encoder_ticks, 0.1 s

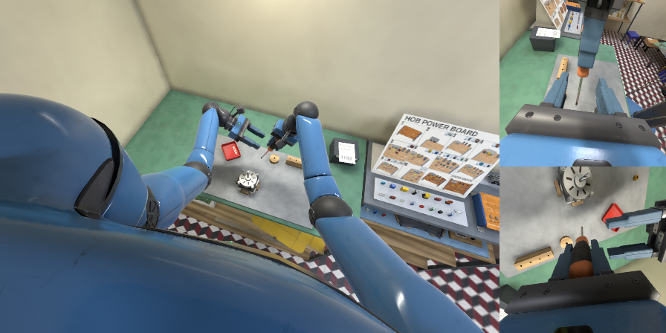R joints -29 40 61 20 -91 27, 580 149 225, -3 37 -93, -6 93 37, 30. L joints 23 28 59 63 -105 79, 576 214 220, 7 -90 -42, -100 -7 -1, 50. Torso joints 803. Base. Head 25 60. Camera 90 29 912, 45 21 -87, 43 -90 0
1716,2500,2739,2270,1012,2358,30,2305,2369,2724,2769,849,2951,50,803,0,0,2048,2335,2734

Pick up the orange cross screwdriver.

1716,2498,2744,2270,1010,2359,24,2315,2374,2726,2768,835,2952,50,803,0,0,2048,2334,2734
